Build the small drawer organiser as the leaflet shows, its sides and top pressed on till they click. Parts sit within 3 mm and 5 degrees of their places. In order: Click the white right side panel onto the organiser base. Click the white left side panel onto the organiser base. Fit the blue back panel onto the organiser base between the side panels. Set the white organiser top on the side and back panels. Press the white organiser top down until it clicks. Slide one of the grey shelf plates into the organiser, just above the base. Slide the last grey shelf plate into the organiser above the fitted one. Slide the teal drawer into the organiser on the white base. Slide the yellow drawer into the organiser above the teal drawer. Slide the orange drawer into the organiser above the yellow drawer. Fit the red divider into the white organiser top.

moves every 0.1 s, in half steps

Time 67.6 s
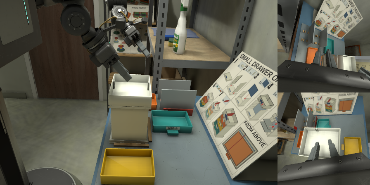C527 R494561393560577522531503405029e461474329 L514565460561565454490449415016e457494548

R496496463505464484500 L516502496471460518500
R498496471503472485500 L518502495471460518500
R498498480502482487500 L515504494469462517500
R500496488501488490500 L513504495469462517500
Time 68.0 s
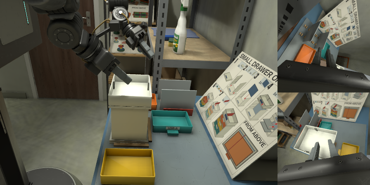C527 R494560387563570534548500412029e452487306 L518566458565564458521432429016e459497546

R500498496 L514504497469462517500e513504482
L516504496469462517500
L517504493468462516500
L516504491468462516503
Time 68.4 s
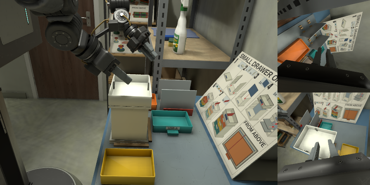C527 R494560387563569535549500413029e450489303 L521566457568563462546423456016e462499542

L515504494468462516500
L515504494468462516500
L514506492468462516500
L516504491465462515500e513510479
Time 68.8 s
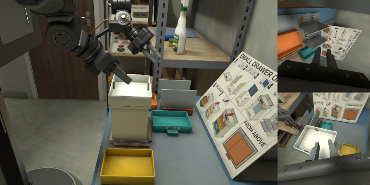C527 R494560387563569535549500413029e450489303 L524567456571562467563423490019e464502539

L516504491465462515500
L516504491467462514500
L517506493468462513500
L516506491466462512500
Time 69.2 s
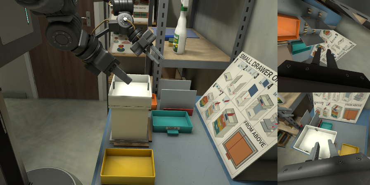C527 R494560387563569535549500413029e450489303 L528569454573562471568432526019e467504534

L517506493466462512500
L516504491467462514500
L516504491467462514500e512510473
L515506490466460512500e513512470
